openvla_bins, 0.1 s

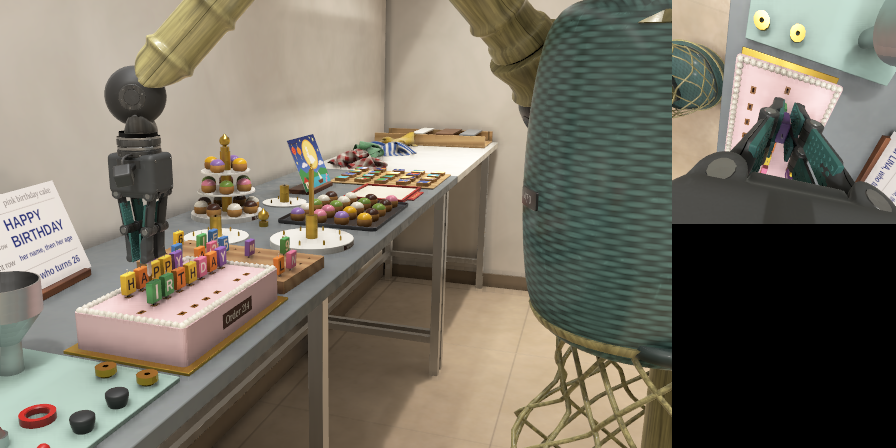R -293 37 1051, 0 97 24, -94 -9 34, 11. Base. Camera 447, 0 -97 -23

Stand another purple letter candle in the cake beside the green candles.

126 131 123 128 128 128 1 128 128 128
